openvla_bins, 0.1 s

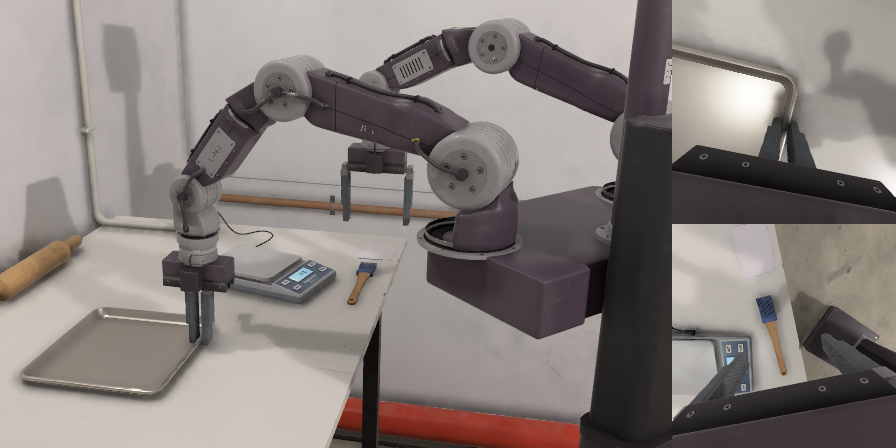R 81 -16 1571, 0 95 32, 98 7 -20, 110. L -234 192 1351, -3 94 33, 98 9 -19, 12. Camera 632, 1 -95 -32

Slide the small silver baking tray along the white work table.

128 128 128 128 128 128 254 144 128 129 128 128 128 1
